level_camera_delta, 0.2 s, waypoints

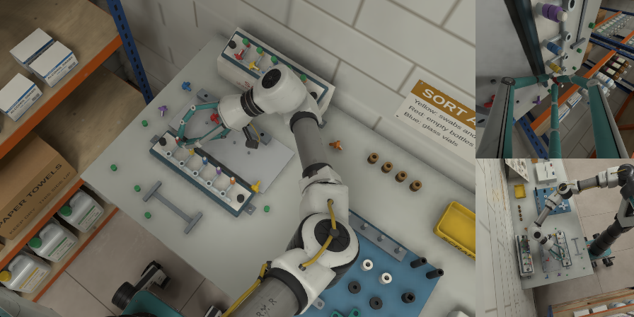R -128 951 443, -76 64 -11, -63 -77 -8, 16, tips 0 -20 199, 10 6 200, -9 5 199. Base. Camera 1006, 0 92 38, 100 0 0

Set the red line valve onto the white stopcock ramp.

R499500500500500500502t500500500i502503499m497502499 B500500500
